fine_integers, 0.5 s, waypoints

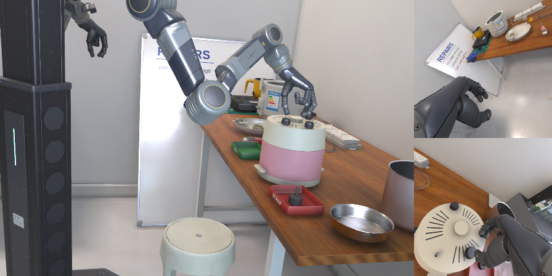R 397 -526 234, 0 0 -100, 45 -89 0, 34, tips 15 23 124, 24 71 125, 6 71 125, -10 40 66, -21 39 59. L 385 310 314, 0 0 -100, -100 9 0, 23, tips 15 -28 124, 24 -66 126, 7 -66 125, -10 -40 66, -22 -39 60. Base. Camera -731 -883 460, 83 48 -28, 52 -85 9
39651,-52627,23413,30531,7317,-76,3366,1457,2264,12393,2398,7144,12543,626,7116,12495,-974,4010,6608,-2147,3888,5931,38516,31011,31385,21198,-23176,11,2338,1539,-2777,12418,2410,-6627,12590,652,-6604,12471,-1016,-3999,6608,-2165,-3863,5984,0,0,0

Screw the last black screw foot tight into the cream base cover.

39072,-50164,23213,28563,12993,-33,3439,1414,2239,12392,2396,7145,12541,628,7099,12490,-979,4040,6551,-2109,3897,5880,38579,31039,31342,21240,-23141,-7,2349,1521,-2759,12419,2415,-6712,12571,655,-6611,12468,-1022,-3994,6597,-2137,-3859,5992,0,4,2
